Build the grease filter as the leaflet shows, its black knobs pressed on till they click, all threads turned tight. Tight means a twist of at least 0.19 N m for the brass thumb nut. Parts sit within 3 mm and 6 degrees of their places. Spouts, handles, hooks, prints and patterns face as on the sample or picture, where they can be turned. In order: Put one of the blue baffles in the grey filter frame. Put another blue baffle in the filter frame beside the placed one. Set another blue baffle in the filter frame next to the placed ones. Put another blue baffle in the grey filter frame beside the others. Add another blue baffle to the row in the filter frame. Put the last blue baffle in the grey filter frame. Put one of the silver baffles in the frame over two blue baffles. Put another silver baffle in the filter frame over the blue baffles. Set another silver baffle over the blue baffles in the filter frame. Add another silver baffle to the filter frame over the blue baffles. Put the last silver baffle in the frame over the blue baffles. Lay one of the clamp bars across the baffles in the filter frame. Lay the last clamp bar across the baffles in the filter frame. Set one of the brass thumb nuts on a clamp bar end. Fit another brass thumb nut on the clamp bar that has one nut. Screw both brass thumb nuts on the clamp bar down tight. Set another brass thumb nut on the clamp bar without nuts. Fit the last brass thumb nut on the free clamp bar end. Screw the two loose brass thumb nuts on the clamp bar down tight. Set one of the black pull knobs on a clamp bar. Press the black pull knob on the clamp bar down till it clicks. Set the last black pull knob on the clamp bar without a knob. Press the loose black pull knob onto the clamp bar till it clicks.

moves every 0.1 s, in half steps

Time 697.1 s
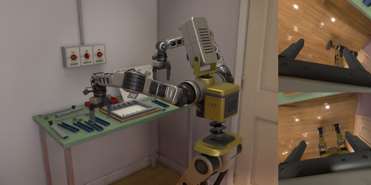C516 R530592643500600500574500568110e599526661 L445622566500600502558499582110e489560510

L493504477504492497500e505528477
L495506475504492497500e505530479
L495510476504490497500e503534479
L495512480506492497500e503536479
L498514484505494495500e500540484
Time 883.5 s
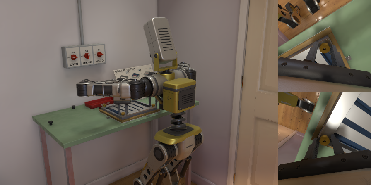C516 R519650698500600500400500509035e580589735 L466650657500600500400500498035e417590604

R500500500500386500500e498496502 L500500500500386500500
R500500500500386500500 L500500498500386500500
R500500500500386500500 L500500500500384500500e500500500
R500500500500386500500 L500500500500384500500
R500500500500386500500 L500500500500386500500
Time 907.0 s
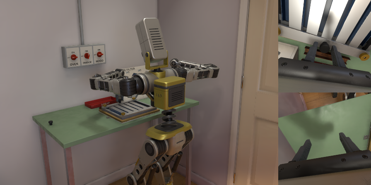C516 R563633739500600500421500438079e628592713 L456647725498600503427500432038e426594658

L500502500493500495500
hold
hold
L500500500500500500462
hold
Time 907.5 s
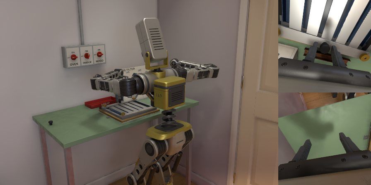C516 R563633739500600500421500438079e628592713 L456647725500600500427500432038e427595659

hold
hold
L500504500
L500510500
L500516500500496500500
L500522500500490500500e500504500
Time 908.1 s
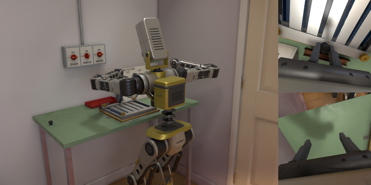C516 R563632739500600500421500438079e628592713 L456647725500600500428500431024e427595659

L500528500500486500500
L500532500500482500500
L500534500498482500500
L500534500498482498500
L500534500500486498500
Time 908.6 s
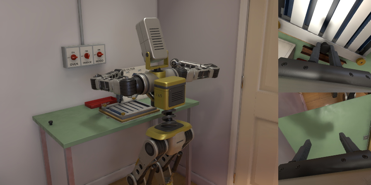C516 R563632738500600500421500438079e628591713 L456647725500600500438500422024e427594659

hold
L500534500498496500500
hold
hold
L500520500
L500506500
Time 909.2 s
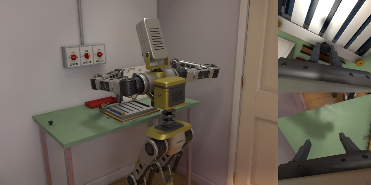C516 R563633738500600500421500438079e628592713 L456647725499600500439500421024e427594659

L500500500
L500496500
hold
hold
hold
L500500500500500500514
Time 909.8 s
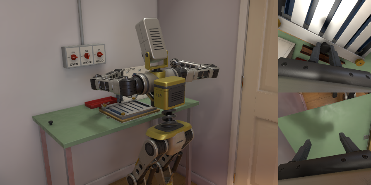C516 R562632739500600500421500438079e628592713 L456647725500600500439500421024e427594659

hold
L500500500
hold
L500498500
L500480500
L495460497500498500500
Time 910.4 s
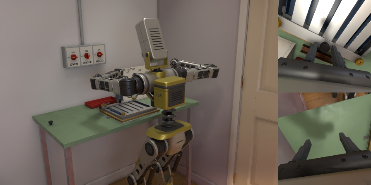C516 R562632739500600500421500438079e628592713 L456646725500600500439500421038e427594659

L471456480500496500500
L442466457500492500514
L420482442500488500500e443488433
L411494437500488498500e444492427
L409500438498488500500
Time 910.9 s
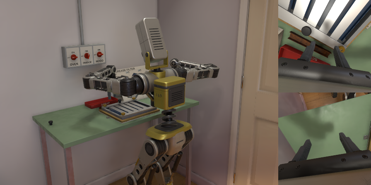C516 R563633739500600500421500438079e628592713 L441638714500600501446500416052e416590646

L407500436498488500500
L407500436500488500500
L409502436500488500500
L409502436500488500500
L409500436498486500500e480498426
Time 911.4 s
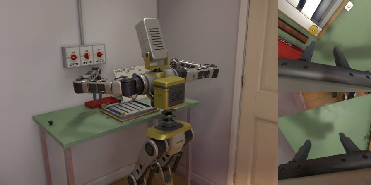C516 R563633739500600500421500438079e628592713 L416638697500600501455500411052e406591625

L409500436498486500500e484494429
L409500436500488500500e487492435
L407500436500488500500
L407498438500488500500
L407500438500488500500
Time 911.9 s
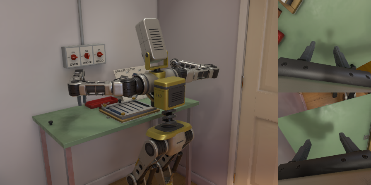C516 R563632739500600500421500438079e628592713 L392638680500600500466501406052e404590609

L409502436498486502500
L409500436498486502500
L409500436500488500500
L409502436500488500500
L409506436500488500500e500492488
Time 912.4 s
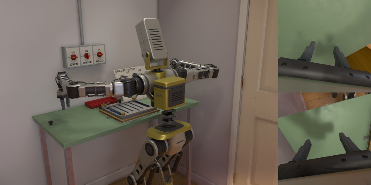C516 R563632739500600500421500438079e628592713 L367638662500600500478500403052e404591600

L411518439500488502500
L418532445500488502500
L433548455498490500500
L451548468
L475530481500498502500
